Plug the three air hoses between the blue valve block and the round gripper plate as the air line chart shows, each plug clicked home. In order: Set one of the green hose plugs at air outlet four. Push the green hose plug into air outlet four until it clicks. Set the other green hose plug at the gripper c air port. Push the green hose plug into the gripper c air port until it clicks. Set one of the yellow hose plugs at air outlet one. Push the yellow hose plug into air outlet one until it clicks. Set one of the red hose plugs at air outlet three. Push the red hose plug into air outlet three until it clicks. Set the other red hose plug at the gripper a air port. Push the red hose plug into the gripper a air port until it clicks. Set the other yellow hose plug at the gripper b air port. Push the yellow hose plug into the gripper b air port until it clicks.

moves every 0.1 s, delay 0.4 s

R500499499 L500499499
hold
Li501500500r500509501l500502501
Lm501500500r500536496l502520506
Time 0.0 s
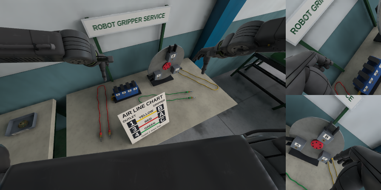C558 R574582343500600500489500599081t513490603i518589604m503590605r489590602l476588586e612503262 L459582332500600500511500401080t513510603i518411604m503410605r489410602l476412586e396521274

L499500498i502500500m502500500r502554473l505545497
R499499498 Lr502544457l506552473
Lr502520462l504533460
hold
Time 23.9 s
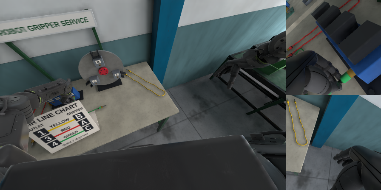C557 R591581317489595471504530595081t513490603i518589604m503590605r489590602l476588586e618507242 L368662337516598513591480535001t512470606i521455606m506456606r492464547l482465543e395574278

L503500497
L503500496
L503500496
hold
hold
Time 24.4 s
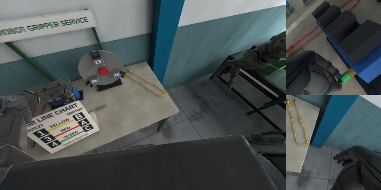C557 R591581317489595471504530595081t513490603i518589604m503590605r489590602l476588586e618507241 L368662336516598514591480535001t512469606i521455606m506456606r492464547l482465543e394573277

hold
hold
L501499499t504466483
L501498499t503476489i496508496m498508494r500500501l500500501
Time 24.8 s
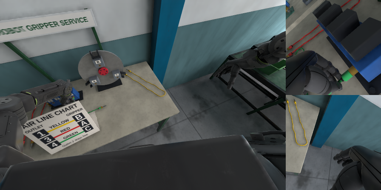C558 R591581317489595471504530595081t513490603i518589604m503590605r489590602l476588586e619507240 L369662334516598514591480535001t512469606i521455606m506456606r492464547l482465543e393572274

L500495498t501495497i498496499m499495498r500501503l500501502
L499490497t501509499i499485500m500486499r500501505l501502506
L498481494t501513499m501485500r500501504l500501504
L499471491500501500500t500514500i500489500
L508465493499508501500t500506500i500497500m500496501r500500502l500500501
L519464498498517502500l500500501e486475488
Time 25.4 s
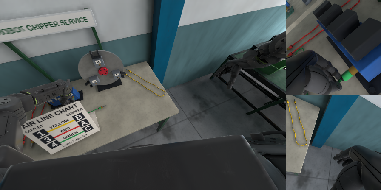C558 R591581316489595471504530595081t513490603i518589604m503590605r489590602l476588586e619507239 L369661334516598514591480535002t511469605i520454605m505454605r492465548l481465544e393572273

L531470505496525503500t500499500m500501500r500500502e492480494
L538479509496529504500t500499500r500500502l501500501e498485502
L543488511495531505500r500501502l501501502e503491507
L545495512496531506500l501500501e507495512
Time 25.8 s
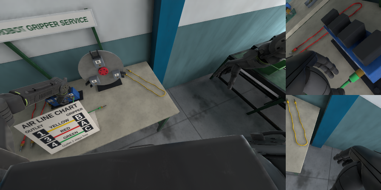C558 R591581316489595471504530595081t513490603i518589604m503590605r489590602l476588586e619507240 L369653333516598514592480533029t513482604i520440605m506440605r492466552l481466548e388566269

L547500511496531506500l500500501e510498516
L548504510496531507500
L550508508496531507500
L551513505496531508500
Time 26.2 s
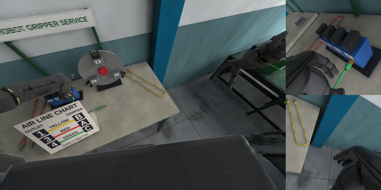C558 R591581317489595471504530595081t513490603i518589604m503590605r489590602l476588586e619507240 L380645335514599505599486504027t513481604i520441606m506441605r492466555l482467549e386560269

L552519499496531508500
L551523492497531508500
L546527480497531506500e511510510
L538528471498530505500
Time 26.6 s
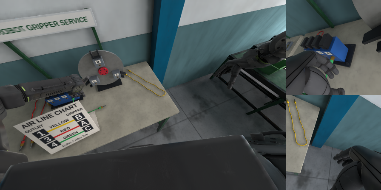C558 R591581316489595471504530595081t513490603i518589604m503590605r489590602l476588586e619507240 L396646338506600496595493469027t513481604i520441606m506441605r492466556l482467550e389560274

L527523467499526503500
L517517470499521501500
L508509480500514500500
L503504489
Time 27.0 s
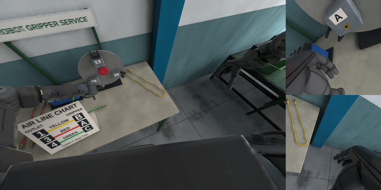C558 R591581316489595471504530595081t513490603i518589604m503590605r489590602l476588586e619507239 L412653336494599491578499438027t513481604i520441606m506441605r492466556l482467550e394564278

hold
hold
hold
hold
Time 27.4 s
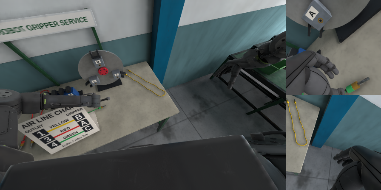C558 R591581316489595471504530595081t513490603i518589604m503590605r489590602l476588586e619507240 L420660327489599493559501419027t513481604i520441606m506441605r492466556l482467550e393566277

L499516499502501497500e500513495
L498530499503501494500e501523492
L498535499503501494500
L498528499
L499518499
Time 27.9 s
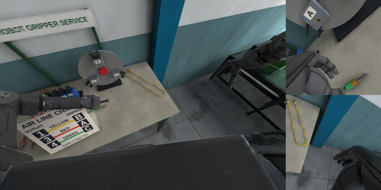C558 R591581316489595471504530595081t513490603i518589604m503590605r489590602l476588586e619507240 L420660326489599493557501418027t513481604i520441606m506441605r492466556l482467550e393566276

L500511499
hold
hold
hold
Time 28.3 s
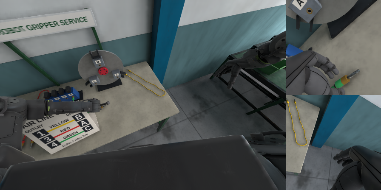C558 R591581317489595471504530595081t513490603i518589604m503590605r489590602l476588586e619507240 L420670326494600495556499417027t513481604i520441606m506441605r492466556l482467550e394573274

hold
Lt500495500i500506500m500505500
hold
Li500506500m500505500
